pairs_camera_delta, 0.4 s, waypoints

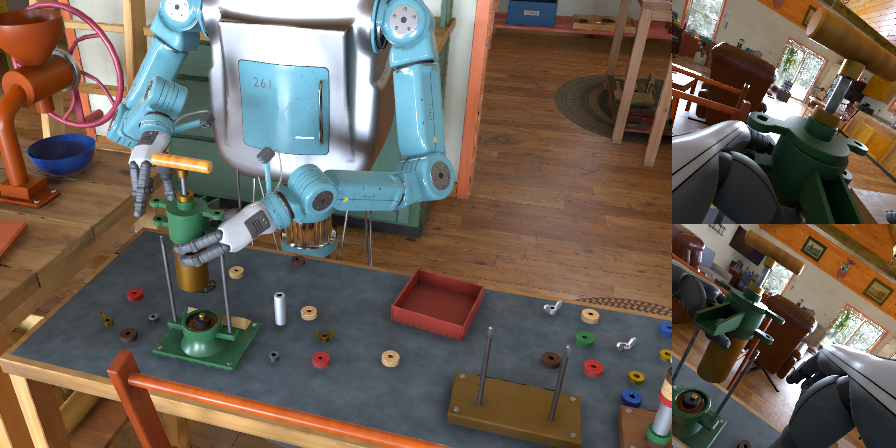R -328 -34 1165, 8 98 17, -28 19 -94, 70, tips 16 -12 123, 15 103 125, 6 43 74. L -241 30 1062, -90 25 36, 19 -51 84, 46, tips 15 -17 124, 23 -77 125, 6 -79 125. Base. Camera 788, 0 -86 -51

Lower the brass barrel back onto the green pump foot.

R: position x=+0 y=-1 z=+0 grip=-1 thumb thumb_x=+0 thumb_y=+0 thumb_z=+0 index index_x=+0 index_y=+3 index_z=-1 middle middle_x=+0 middle_y=+0 middle_z=+0 | L: position x=+0 y=+0 z=+1 rotation rx=-0.1 ry=+0.0 rz=+0.0 grip=-15 thumb thumb_x=+8 thumb_y=-41 thumb_z=-14 index index_x=-1 index_y=+22 index_z=-5 middle middle_x=+0 middle_y=+22 middle_z=-8 | base forward=+0 left=+0 turn_left=+0.0
